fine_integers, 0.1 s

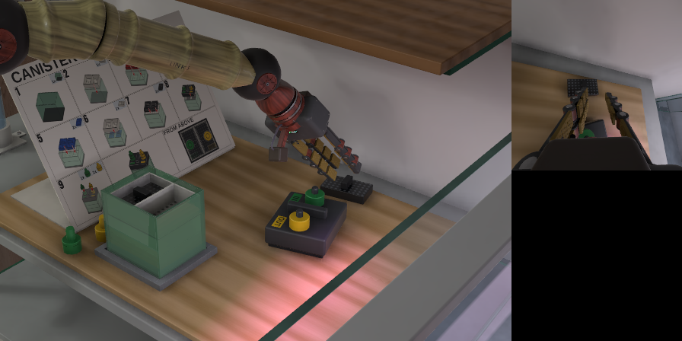R 849 -118 953, 64 -8 -77, 31 -88 35, 36. Base. Camera -50 -1042 1681, 53 69 -50, 79 -61 0
84898,-11846,95348,26790,6129,9333,3620,0,0,0

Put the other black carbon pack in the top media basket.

84878,-9307,94584,26552,6097,10109,3622,1,4,1
